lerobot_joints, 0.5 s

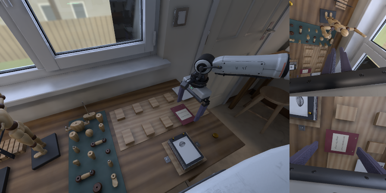R joints 96 69 -112 101 -91 73 -61, 433 -392 81, 0 0 -100, 100 3 0, 128. L joints 121 66 -80 113 103 -93 -11, 450 266 430, 46 -19 -87, 80 51 32, 14. Torso joints 377. Base. Camera 145 -32 569, 66 -27 -70, -38 -92 0
{"right_j1.pos": 95.8, "right_j2.pos": 69.1, "right_j3.pos": -112.2, "right_j4.pos": 100.6, "right_j5.pos": -90.7, "right_j6.pos": 73.2, "right_j7.pos": -60.5, "right_grip.pos": 100, "left_j1.pos": 121.1, "left_j2.pos": 66.2, "left_j3.pos": -79.8, "left_j4.pos": 112.7, "left_j5.pos": 103.5, "left_j6.pos": -93.3, "left_j7.pos": -10.7, "left_grip.pos": 11, "t1.pos": 377.3, "forward.pos": 0.0, "left.pos": 0.0, "turn_left.pos": 0.0}

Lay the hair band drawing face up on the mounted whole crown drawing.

{"right_j1.pos": 90.2, "right_j2.pos": 53.9, "right_j3.pos": -108.8, "right_j4.pos": 61.3, "right_j5.pos": -80.8, "right_j6.pos": 73.6, "right_j7.pos": -85.4, "right_grip.pos": 100, "left_j1.pos": 115.6, "left_j2.pos": 73.2, "left_j3.pos": -85.8, "left_j4.pos": 102.4, "left_j5.pos": 96.2, "left_j6.pos": -98.5, "left_j7.pos": 0.3, "left_grip.pos": 11, "t1.pos": 378.2, "forward.pos": -0.2, "left.pos": 0.0, "turn_left.pos": 0.0}
